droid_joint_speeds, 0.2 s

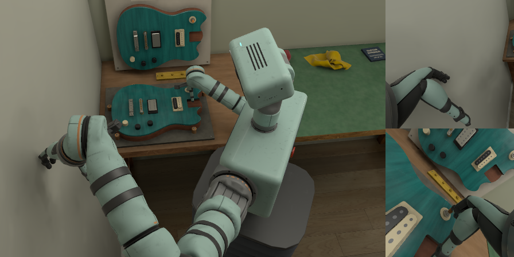R joints 4 21 10 106 26 -110 90, 391 -456 52, 0 -1 -100, 46 -89 1, 46, tips 7 -22 97, 15 38 50, 4 34 54. L joints 17 123 21 108 144 -94 61, 345 346 544, 0 0 -100, -100 0 0, 81, tips 13 10 103, 18 -89 104, 4 -90 105. Torso joints 396. Base. Camera -67 665 1223, 24 -60 -76, -92 -39 2

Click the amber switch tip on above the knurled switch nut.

[0.00, 0.00, 0.00, 0.00, 0.00, 0.00, 0.00, 0.43, 0.000, 0.000, 0.000, 0.004, -0.008, 0.034, 0.000, 0.000, 0.000, 0.00, 0.00, 0.00, 0.00, 0.00, 0.00, 0.00, 0.00, 0.000, 0.000, 0.000, 0.000, 0.000, 0.000, 0.000, 0.000, 0.000, 0.000, 0.000, 0.000, 0.00]
